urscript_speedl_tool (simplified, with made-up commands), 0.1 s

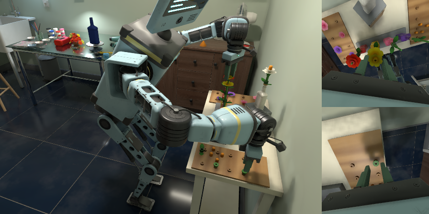R 335 639 573, -1 100 -1, -27 -1 -96, 30. L 335 439 955, 0 100 0, -75 0 -66, 38. Base. Camera 1479, 0 55 84, 100 -1 0

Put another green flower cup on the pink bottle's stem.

right: speedl(in_tool([0.000, 0.000, 0.000, 0.00, 0.00, 0.00]), a=5)
right: rq_move(185)
left: speedl(in_tool([0.000, 0.000, 0.000, 0.00, 0.00, 0.00]), a=5)
left: rq_move(176)
set_base([0.000, 0.000, 0.00])
